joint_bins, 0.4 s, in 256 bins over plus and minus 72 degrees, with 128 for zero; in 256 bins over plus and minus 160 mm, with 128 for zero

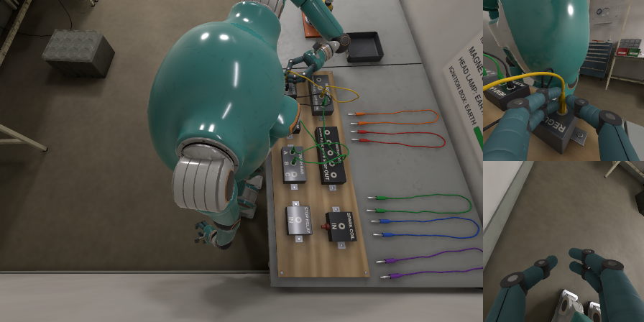R joints 22 -1 125 24 91 41 19, -128 -315 360, -67 7 -74, -38 82 43, 17, tips 0 -18 145, 12 16 146, -12 16 146. L joints 8 76 -27 102 137 -104 -35, 138 311 856, -70 -70 -15, -71 71 -3, 7, tips 0 11 144, 12 -11 146, -12 -13 147. Torso joints 451. Base. Camera 161 -339 1580, -14 34 -93, 96 26 -5

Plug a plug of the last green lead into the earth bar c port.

128 128 128 127 128 128 128 34 128 128 128 128 128 128 128 128 128 133 137 129 124 138 121 128 35 128 131 129 128 125 129 128 126 129 128 128 128 128
